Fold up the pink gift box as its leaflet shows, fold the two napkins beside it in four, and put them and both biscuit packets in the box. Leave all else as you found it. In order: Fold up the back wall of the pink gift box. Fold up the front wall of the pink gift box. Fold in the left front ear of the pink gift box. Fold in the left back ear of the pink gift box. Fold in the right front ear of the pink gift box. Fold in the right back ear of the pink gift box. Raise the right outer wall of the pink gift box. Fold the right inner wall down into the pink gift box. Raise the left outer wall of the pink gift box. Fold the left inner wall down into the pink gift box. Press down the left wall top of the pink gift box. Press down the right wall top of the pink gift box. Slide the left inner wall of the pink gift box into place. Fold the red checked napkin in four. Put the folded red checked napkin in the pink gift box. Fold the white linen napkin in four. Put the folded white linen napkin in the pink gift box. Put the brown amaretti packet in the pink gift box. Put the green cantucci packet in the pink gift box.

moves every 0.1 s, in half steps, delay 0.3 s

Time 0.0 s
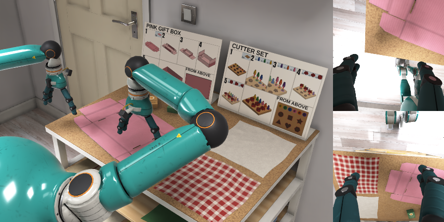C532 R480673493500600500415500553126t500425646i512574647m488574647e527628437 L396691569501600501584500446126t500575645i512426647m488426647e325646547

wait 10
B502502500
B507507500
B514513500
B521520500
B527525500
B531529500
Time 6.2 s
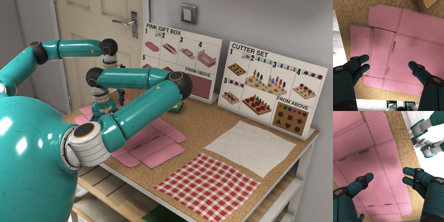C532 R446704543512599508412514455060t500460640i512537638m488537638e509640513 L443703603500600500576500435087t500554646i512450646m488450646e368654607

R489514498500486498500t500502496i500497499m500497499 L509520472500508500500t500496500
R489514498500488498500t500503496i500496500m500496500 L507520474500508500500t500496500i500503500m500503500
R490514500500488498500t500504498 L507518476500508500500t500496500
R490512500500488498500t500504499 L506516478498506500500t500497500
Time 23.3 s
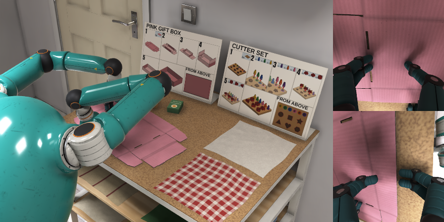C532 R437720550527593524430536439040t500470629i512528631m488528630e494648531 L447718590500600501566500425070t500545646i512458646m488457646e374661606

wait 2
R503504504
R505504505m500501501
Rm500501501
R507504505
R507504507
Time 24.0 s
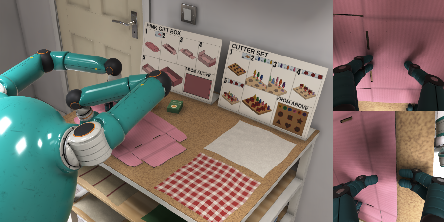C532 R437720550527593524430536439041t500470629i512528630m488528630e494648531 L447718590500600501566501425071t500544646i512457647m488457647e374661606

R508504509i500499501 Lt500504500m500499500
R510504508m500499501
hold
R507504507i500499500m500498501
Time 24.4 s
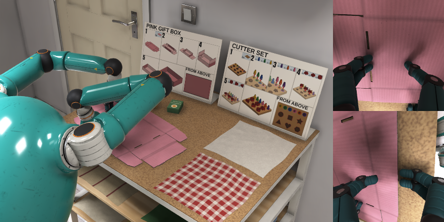C532 R437720551527593524430536438042t500470629i512529630m488530630e494648531 L447718590500600501566501425071t500544646i512457647m488457647e374661606

R507504507 Li500499500
R509504506
R510504508
Rm500497500 Lt500503501
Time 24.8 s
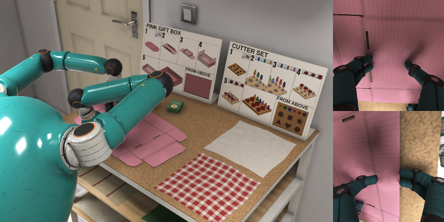C532 R438720552527593524430536438041t500470629i512529631m488529631e495648530 L448718590500600501566501425071t500544645i512457647m488457647e375661606

Ri500497500
Rm500496500 L500522500
Ri500496499
R509504506502500498500m500495500
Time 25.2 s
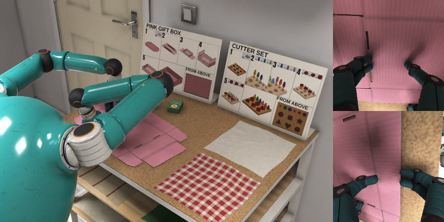C532 R438720552527593524430536438043t500470629i512530631m488530631e495648530 L448718590500600501566501425071t500544645i512457647m488457647e375661606

R509502506505500493500 L498522500
R509498506508502490500i500495499m500494500
R509494506508502488500m500494499
R510494508508502488500m500493499 Lm500500501
R507494507508502490500i500494498
R507492507508500490500i500493498m500492498
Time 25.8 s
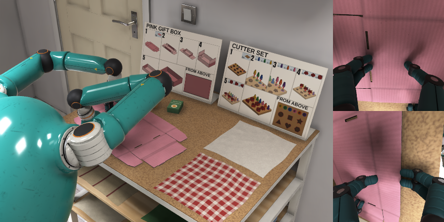C532 R438719552529592526431539439043t500470629i512530631m488531631e494648531 L448718590500600501566501425071t500544645i512457646m488456646e375661606

R508490509508500490500m500491498 Lm500501500
R506490509508502490500m500491497 Lt500502500
R506490509508502490500i500492498m500490497e481482508 Li500501500
R508492509510502490500i500492497e477472507
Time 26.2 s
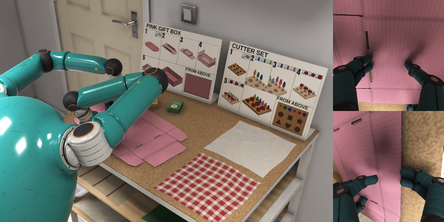C532 R439718552535588531434547441043t500470629i512530631m488531632e490646533 L448718590500600501566501425071t500545646i512457647m488457647e375661606

R508492509511502492500i500492497m500490497e478470504 Lt500501501
R508492509509502492500i500501500m500489497e480476504
R508492509i500504502m500488497e486482501 Lt500500501
Ri500505502m500487496
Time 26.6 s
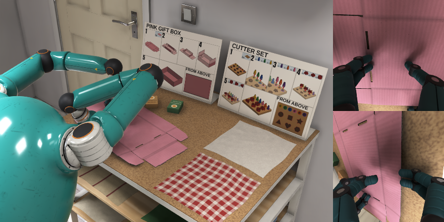C532 R439716552540584536437554444041t500470629i512525630m488531631e486642535 L448718590500600501566501425072t500545645i512457646m488457646e375661606

Rm500486496
R503502504m500499500 Lt500500501m500501501
Rm500506502
Rm500508503
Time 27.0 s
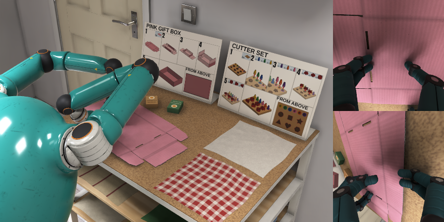C532 R439715552543581539439558446038t500471630i512526630m488525630e483639535 L448718590500600501566501425072t500545645i512457646m488457646e375661606

R503498504 L498510498t500499501
R505492505 L498494498
R507488507m500501500 L498482498500498502500t500500501i500499500m500500501
R508486509 L500480500502494500500t500501500m500499500
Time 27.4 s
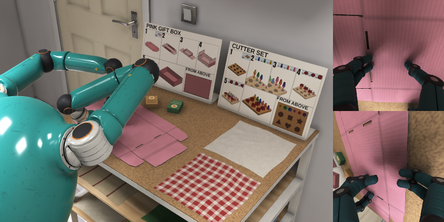C532 R440715553544581539439558446039t500471630i512528631m488525630e483639535 L448718590500600501566501425071t500545646i512457646m488457647e375661606

R510488508 L500486500502488502500t500502499i500498500m500498499
R510492508 L500492500500484502500m500498499
R510496508498500500500t500499500i500502500m500502500 L500494500500482500500t500502499i500497500m500497499
R510498508496500503500 L500494500500478500500
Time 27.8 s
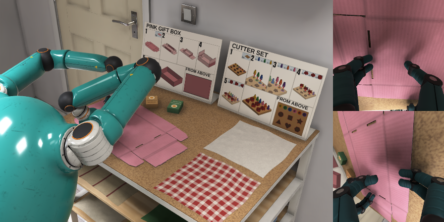C532 R441713554544581539439558446040t500470629i512528631m488528631e485637534 L448715590499600501568501426071t500545647i512457646m488457648e375660606

R512500508495500505500t500497500i500503500m500504500 L500494500500476500500t500503500i500496500m500497500
R514500507493500507500 L500494500500476500500
R514500509494500509500t500496502i500504502m500504502 L498494500502474500500t500504500i500496500m500496500
R514500509494498509500 L498494500502470500500
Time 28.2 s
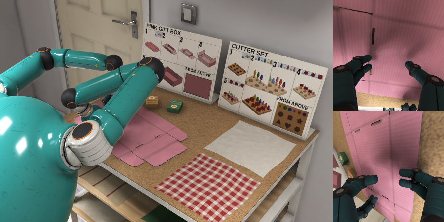C532 R443711556543582538438557445042t500470629i512529631m488529631e488636532 L447713590499600501577502437076t500547645i512454647m488454646e375659606

R514500509492498510500t500497504i500505505m500504505 L500494500500468500500t500505500i500496500m500495500
R516500511492500510500t500497504 L500494500500468500500
R518500511492500510500t500496506i500505506m500505506 L500494498500466500500t500505500i500495500m500495500
R518502511492498510500m500503504 L498494498500464500500
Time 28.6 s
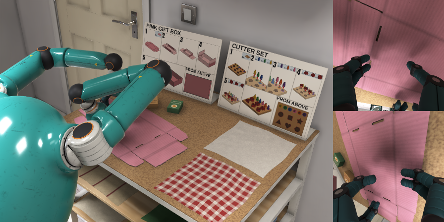C532 R446711558537586534435550443050t500466631i512533632m488533632e494637527 L447712590499600502589502454083t500551646i512451647m488451646e375658606

R518502511490500510500t500496505i500504506m500505506 L498496498500464500500t500505500i500495500m500495500
R518502511490500510500t500497505i500503505 L498496498500464500500
R518500509490500510500t500495506i500503506m500503506 L498496498500462500500t500505500i500495500m500495500
R518500509490498510500t500496505i500503505m500503505 L498496498500462500500
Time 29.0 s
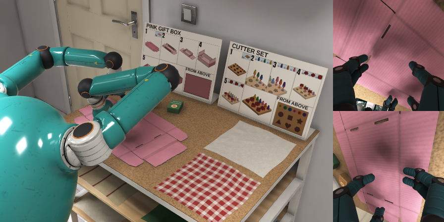C532 R450711560531591528432541439060t500462637i512539638m488538638e500638523 L447710589498600501598502478093t500556646i512446647m488446647e375657606

R520502508492498510500t500496503i500504503m500504503 L498496498502462500500t500505500i500495500m500495500
R520502506492500512500t500496501 L498496498502464500500i500496500
R518502507492500512500t500495500i500504500m500504500 L498498498500464500500t500505500i500495500m500495500
R517502505492500510500 L498498498500464500500t500503500
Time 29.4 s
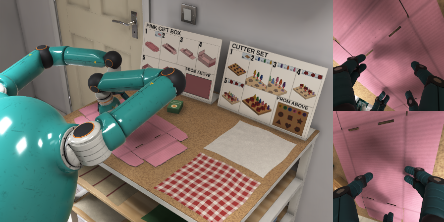C532 R453712562523595520430531436071t500456644i512543645m488544645e505640518 L447709589498600501600502506103t500561646i512441647m488441647e375657606

R515504503492498510500t500496500i500505500m500505500 L498498498500468500500t500504500i500496500m500495500
R515502503492498510500 L496498499500470500500m500497500
R515504501491500508500t500496500i500504500m500504500 L495500497500470500500t500503500i500496500m500496500e494492501
R513504502493500507500i500503500 L498500498500472500500m500498500
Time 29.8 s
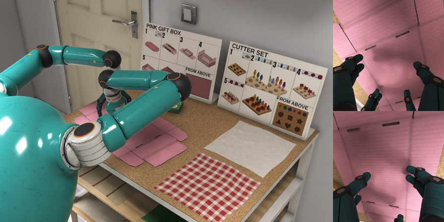C532 R457712563516598514428521434080t500451645i512547646m488548646e509642514 L446709589498600501594501534114t500566646i512436647m488436647e374656606

R511504502493500507500t500496500i500504500m500504500 L498500498500474500500t500503500i500497500m500497500
R511502502493500505500 L498500498500476500500
R510504500495500505500t500497500i500503500m500503500 L498500498500480500500t500503500i500498500m500498500
R510504498495500505500 L498500498500480500500
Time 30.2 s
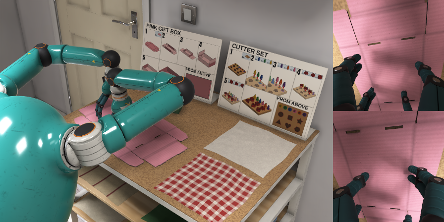C532 R460713564509599508428512432088t500447645i512552646m488552646e512644512 L445708588499600500584501554122t500570646i512431647m488431647e373655606

R508504498495500505500t500498500i500502500m500502500 L498500498500482500500t500502500i500498500m500498500
R508502500497498505500t500498500i500502500 L498500498500484500500
R506502499497500505500t500498500i500503500m500503500 L498500498500484500500t500501500i500498500m500498500
R506502499497500505500t500498500i500502500 L498500498500484500500t500501500
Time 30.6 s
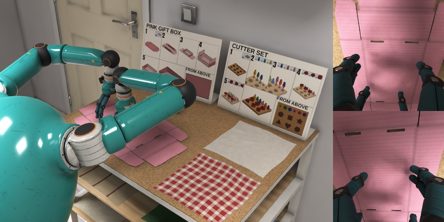C532 R462714563505600503427506432094t500444645i512555647m488555646e513645510 L445708588499600500574501567126t500573645i512428647m488428647e373655606

R506502499496500503500 L498500498500490500500
L500500500500496500500
R500502500
Re496494503 L500500500
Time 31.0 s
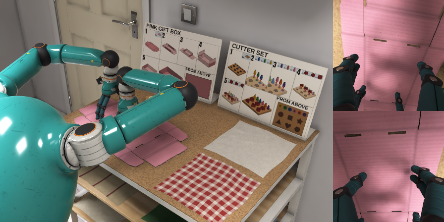C532 R463714563501600501427501431099t500442645i512558647m488557646e514646509 L444708588499600500565501576126t500575645i512426646m488426646e372654606

hold
hold
hold
hold
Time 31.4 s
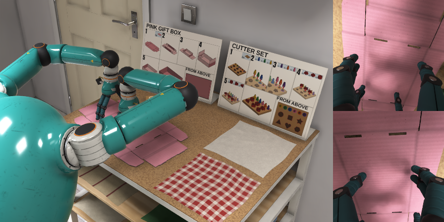C532 R464714563501600500427500431100t500441645i512558647m488558646e514646509 L444708588499600500563501577126t500575645i512426646m488426646e372654606

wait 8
L500500502
R501500504 L501500504 B498500499
R504500507 L503500505 B497501498
R504500507500498500500 L504500507502498500500 B495501498
R506500511 L504500511 B494502497
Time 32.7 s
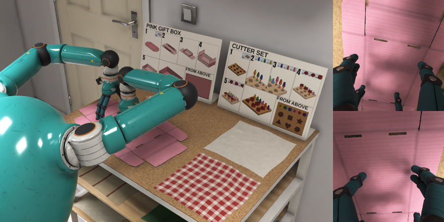C532 R464714563501600500427500431100t500441645i512558647m488558646e514646509 L444708588499600500564501577126t500575645i512426646m488426646e372654606

R507500515500498500500 L505500513500498500500 B492502496
R508500519 L507500515 B491503495
R510500520500498500500 L508500519500498500500 B490503495
R513500522 L508500521 B489503495
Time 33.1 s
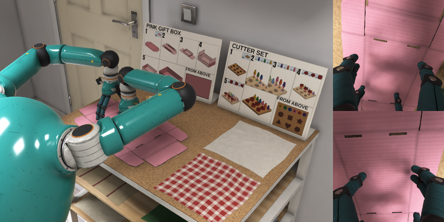C532 R464714563501600500427500431100t500441645i512558647m488558646e512646508 L444708588499600501563500577126t500575645i512426646m488426646e372654605

R513500524500498500500 L511500522500496500500 B487503494
R513500526502496500500 L511500524 B486504493
R513498526502496500500 L511500526500498500500 B486504493
R514500528 L510500529500498500500 B486504493
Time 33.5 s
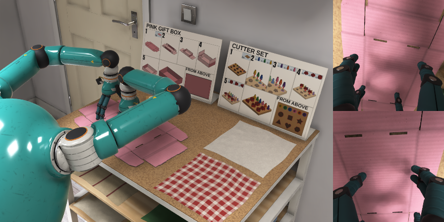C532 R464715564500600499427500431100t500441645i512558647m488558646e509647504 L444708588499600500563501577126t500575645i512426646m488426646e371655602

R515502532500498500500 L512500528500496500500 B485504492
R516500531500496500500e489500516 L514500528502496500500 B484505492
R514498530e487498519 L511500526502496500500 B484505492
R515500532502496498500e487498519 L512500528 B484505492
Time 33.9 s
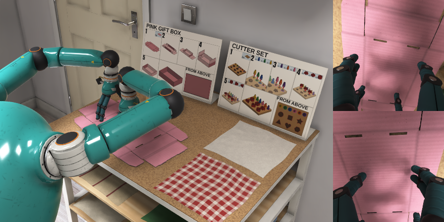C532 R464714564500600500427500431100t500441645i512558647m488558646e503648500 L444708588498600500563501577126t500575645i512426646m488426646e371655597

R516502531e489502516 L512500530500498500500 B484504492
R516500529500496500500 L514498528500496500500 B485504492
R514500528 L513500526 B485504492
R512500528500498500500 L511500526502498500500 B486504493
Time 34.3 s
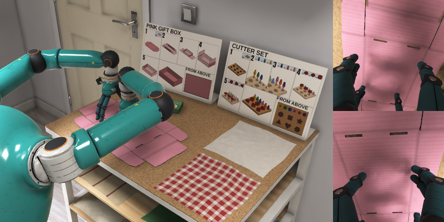C532 R464714564501600500428500431100t500441645i512558647m488558646e495649496 L444708588498600500564501577126t500575645i512426647m488426646e370655592

R513500526500498500500 L509500525502498500500 B487504494
R513500524502498500500 L511500522500496498500 B488504494
R511500522502498500500 L510500520 B489503494
R510500518 L508500519500498500500 B490503495
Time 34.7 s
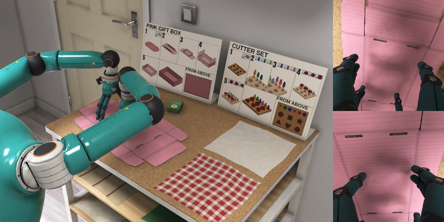C532 R464714564500600500427500431100t500441645i512558647m488558646e488650493 L444708588498600500563501577126t500575645i512426647m488426646e371656587

R509500516500498500500 L507500517 B491503496
R507500515 L507502515502498500500 B492502496
R505500513500498500500 L504500511 B494501497
R506500509 L504500507 B495501497
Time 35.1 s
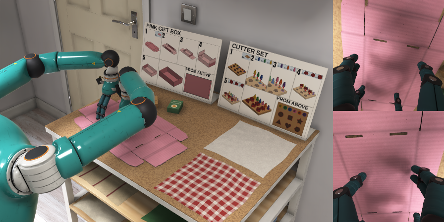C532 R464714564500600500427500431100t500441645i512558647m488558646e482651491 L444708588498600500563501577126t500575645i512426647m488426646e371656582

L503500505
R500502502
hold
hold
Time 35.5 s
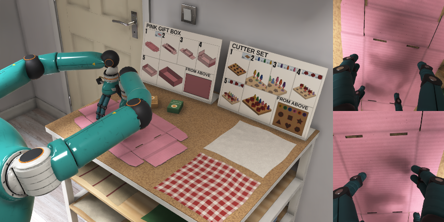C532 R464714563500600500427500431100t500441645i512558647m488558646e478652490 L445708588499600501564500577126t500575645i512426647m488426646e371656580

hold
hold
R500504500
R500510500
R500514500
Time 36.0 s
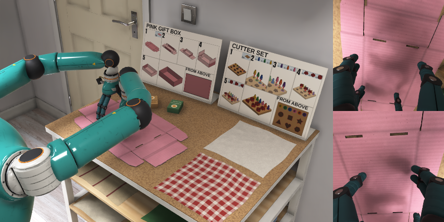C532 R464714564500600500427500431100t500441645i512558647m488558646e478652490 L445708588499600501564500577126t500575645i512426647m488426646e371656580

R500516500
R500516500
R500514500
R500512500
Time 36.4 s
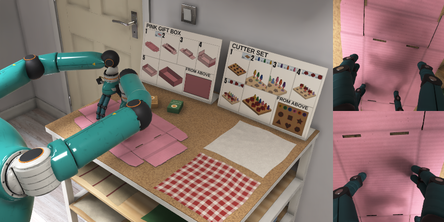C532 R464717564500600500427500431100t500441645i512558647m488558646e478653490 L445708588499600501564500577126t500575645i512426647m488426646e371656580

hold
hold
R500508500
Rm500499501
hold
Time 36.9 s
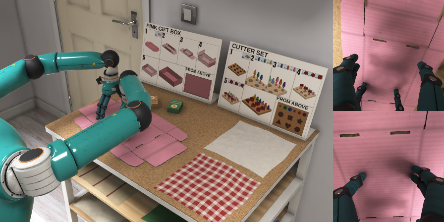C532 R464718564500600500427500431100t500441645i512558646m488558646e478654490 L444708588499600501563500577126t500575645i512426647m488426646e371656580

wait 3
R498506498
R495508493t500500501
R490508490
R489508488500498498500
R487508486
R487508484500498498500t500500499m500505499
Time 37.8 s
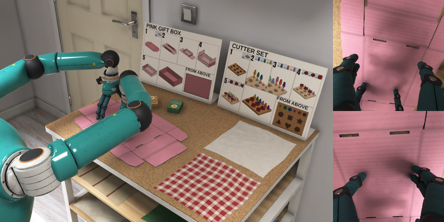C532 R464718563499600500427499431100t500441645i512558646m488556647e479654490 L445708588499600501564500577126t500575645i512426647m488426646e371656580

R484508483m500506499
R484508481500496498500m500508499
R482508479m500507500
R481506477500496500500m500507500
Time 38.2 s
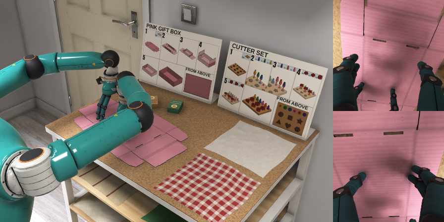C532 R461718561499600500428500431098t500441646i512558646m488552647e480654489 L445708588499600501564500577126t500575645i512426647m488426646e371656580

R478508474
R476508474500496498500
R476506472m500501499
R476508472500496500500i500504500m500498500
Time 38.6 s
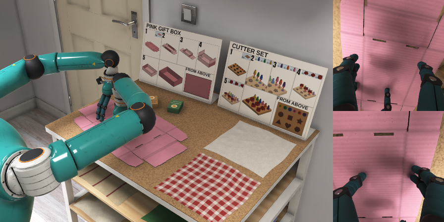C532 R458718557499600500430499429100t500441645i512558647m488558647e482653486 L444708588499600501564500577126t500575645i512426647m488426646e371656580

R476508472i500505500m500497500
R474506471500496500500i500506500
R474506471t500501501i500506500m500498500
R474506473500496500500i500501500
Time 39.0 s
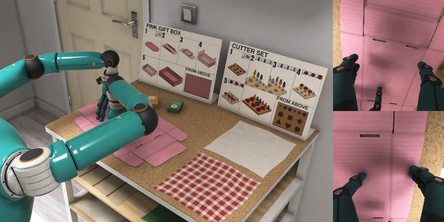C532 R453718552500600500432499427100t500440645i512554646m488561646e484653484 L444708588499600501564500577126t500575645i512426647m488426646e371656580

R476506472500496500500t500505501i500499500
R476506474498496500500t500506501
R479506476t500507501
R479506478498498502500t500507501i500499500
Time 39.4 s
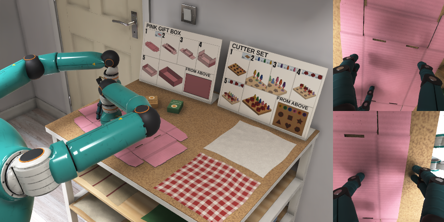C532 R448718546500600500433501425106t500437645i512560647m488559646e485653481 L445708588499600501564500577126t500575645i512426647m488426646e371656580

R482506479498496502500t500508502
R484506479
R484508481t500507501i500503500
R486508482496498503500t500507501
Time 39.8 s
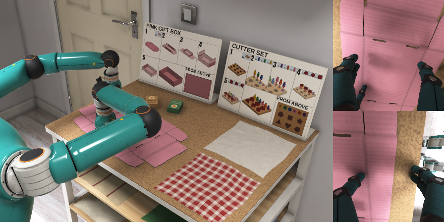C532 R443718541501600501435502424102t500439645i512557647m488558646e486652480 L444708588499600501564500577126t500575645i512426647m488426646e371656580

R487506484t500508501
R487506484
R489508488
R494508491t500508501
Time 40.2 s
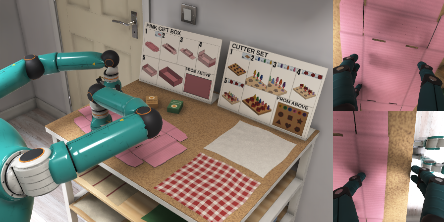C532 R440718538501600502436502423102t500439645i512558647m488558646e487652479 L444708588499600501564500577126t500575645i512426647m488426646e371656580

hold
Rt500509501
hold
R499504496t500507502i500502500m500501501
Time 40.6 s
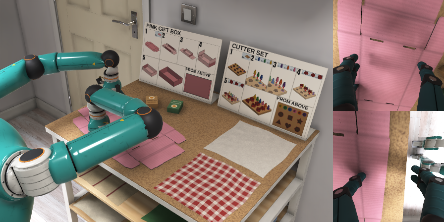C532 R439718536501600502437502423102t500440645i512558647m488558646e487652479 L444708588499600501564500577126t500575645i512426647m488426646e371656580

R502494498
R504486501t500504502i500503500m500503500
R507480507t500500501
R510480510t500492499i500504500m500504500
R515490513498502500500t500492498m500503500
R518498519498504500500t500491499i500504500m500504500
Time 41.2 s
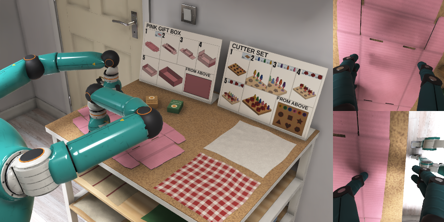C532 R439717536500600500437501423098t500445647i512560647m488560647e487652478 L445708588499600501564500577126t500575645i512426647m488426646e371656580

R524502526500506500500t500494499
R529500533500506500500t500495500i500504500m500504500
R532500538500506500500
R535502542500508500500t500496500i500504500m500504500e488502521
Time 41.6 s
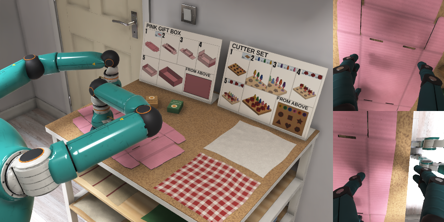C532 R442714539500600499436499423110t500437646i512564647m488564647e486651479 L445708588499600501564500577126t500575645i512426647m488426646e371656580

R538502546500508498500e486500521
R540500545500508498500t500496500i500503500m500503500e484502524
R537500544500508500500i500502500e484506524
R532504538498506500500t500497500i500503500m500503500e485510519
